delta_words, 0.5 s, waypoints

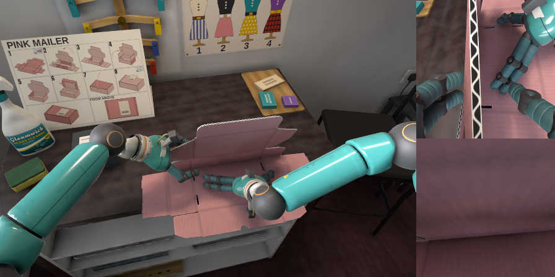R 100 655 425, -16 67 73, -98 -4 -18, 126, tips 0 -101 127, 12 102 129, -12 100 130. L -36 555 405, 71 66 26, 20 16 -97, 49, tips 0 35 145, 12 -30 146, -12 -32 146. Base. Camera 662, 1 75 66, 100 -1 0

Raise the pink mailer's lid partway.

R down 5 tipaway 0t500505503i500497502m500501499 L right 4 down 28 near 30 tipaway 11 cw 2 tipleft 5 open 1t500500500i500499499m500500500 B500500500
